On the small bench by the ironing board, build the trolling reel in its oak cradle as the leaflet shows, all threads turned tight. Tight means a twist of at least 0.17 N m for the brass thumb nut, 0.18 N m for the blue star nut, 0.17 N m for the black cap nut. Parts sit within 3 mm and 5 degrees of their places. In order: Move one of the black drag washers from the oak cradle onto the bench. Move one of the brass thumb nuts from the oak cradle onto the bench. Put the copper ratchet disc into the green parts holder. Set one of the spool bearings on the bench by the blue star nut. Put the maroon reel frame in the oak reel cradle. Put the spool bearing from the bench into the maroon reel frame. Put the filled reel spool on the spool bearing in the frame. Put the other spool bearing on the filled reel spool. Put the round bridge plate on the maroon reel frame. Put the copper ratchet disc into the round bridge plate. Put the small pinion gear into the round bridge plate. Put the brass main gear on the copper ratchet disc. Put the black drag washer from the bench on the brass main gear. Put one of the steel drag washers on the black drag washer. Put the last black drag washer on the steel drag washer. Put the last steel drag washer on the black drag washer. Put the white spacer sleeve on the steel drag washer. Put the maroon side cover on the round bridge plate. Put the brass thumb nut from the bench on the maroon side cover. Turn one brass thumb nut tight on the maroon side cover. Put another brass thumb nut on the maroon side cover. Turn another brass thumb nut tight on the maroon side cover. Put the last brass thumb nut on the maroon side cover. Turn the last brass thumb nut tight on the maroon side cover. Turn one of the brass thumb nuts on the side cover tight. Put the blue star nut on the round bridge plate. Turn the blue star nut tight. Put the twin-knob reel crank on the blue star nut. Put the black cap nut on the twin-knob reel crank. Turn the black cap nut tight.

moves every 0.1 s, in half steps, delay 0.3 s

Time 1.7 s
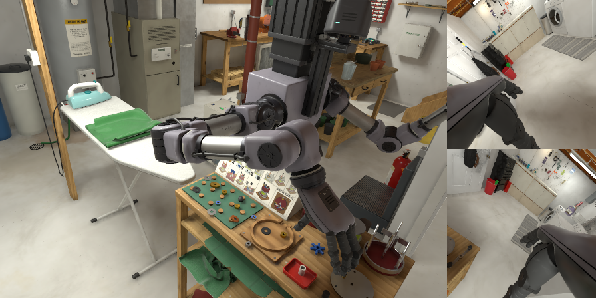C531 R562610350500600500569500428096t515488623i526605624m505606625r484606622l460602603e478587403 L749621478500600500431500572096t515512623i526395624m505394625r484394622l460398603e691636523

hold
R500496500e500496500 L500496500
R500484500e500484500 L500484500e500484500
R500468500e500468500 L500468500e500468500
R500454500e497438507 L500454500e502456498
R500448500e496416511 L500448500e503452495
R500452498e497430509 L500454500e501454496
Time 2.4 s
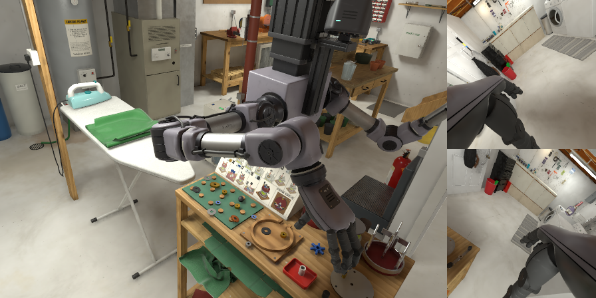C531 R562608350500600500569500428096t515488623i526605624m505606625r484606622l460602603e478586403 L749619478500600500431500572096t515512623i526395624m505394625r484394622l460398603e691634523

R502458500e500454502 L500460500e500458498
R502458500e500458500 L500458500e500458500
R500456500e500456500 L500456500e500456500
R500458500e500460500 L500456500e500458500
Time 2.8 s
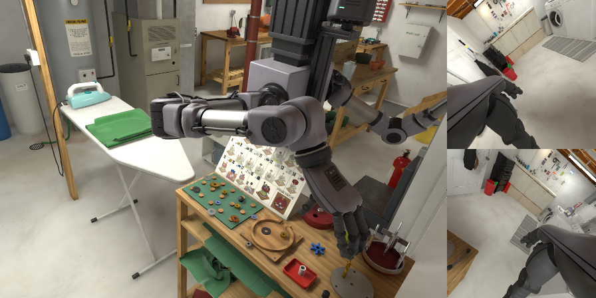C531 R562598350500600500569500428096t515488623i526605624m505606625r484606622l460602603e477572405 L749609478500600500431500572096t515512623i526395624m505394625r484394622l460398603e691625522

R500460500e500464498 L500460500e500460500
R500462500e500468498 L500462500e498462502
R500470500e504494489 L500470500e497466505
R500486500e504514489 L500486500e497480507
